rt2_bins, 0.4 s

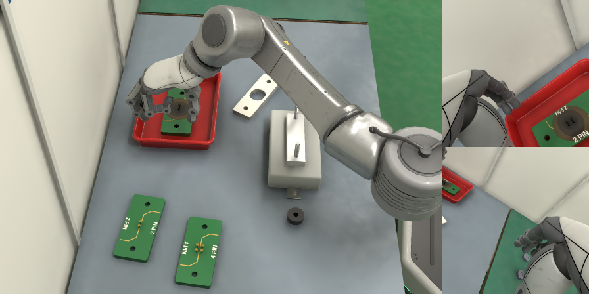R 509 -107 224, 0 0 -100, 100 0 0, 104, tips 9 -10 133, 25 112 135, 7 113 135, -11 113 131. L 807 292 67, 1 0 -100, -99 -12 -1, 68, tips 12 -8 134, 25 -93 136, 7 -92 136, -11 -44 70. Camera 548 1048 883, 14 -64 -75, -98 -21 0

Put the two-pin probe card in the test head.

0 128 128 128 128 128 128 0 128 128 128 128 128 128 128 128 128 128 128 128 127 203 128 128 129 118 86 128 128 128 128 128 128 128 128 128 128 128 128
